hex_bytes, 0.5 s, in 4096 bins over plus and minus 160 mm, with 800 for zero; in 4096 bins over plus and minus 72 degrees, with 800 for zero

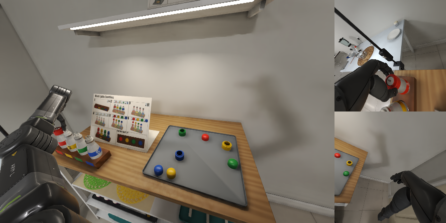R 376 105 113, 0 100 0, 64 0 77, 96, tips 15 -12 123, 21 106 124, 4 106 125, -13 107 122, -28 104 102. L -626 365 527, -1 100 0, 97 1 26, 37, tips 15 -20 124, 24 -72 125, 7 -73 125, -10 -42 56, -22 -42 51. Base. Camera 512, -3 49 87, 100 7 0

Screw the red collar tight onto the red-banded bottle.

7F67E77F88008008000008008008008008008008008008008008008008008008007E77EE826800804D07C43800800800800800800800800800800800800800800800800800800
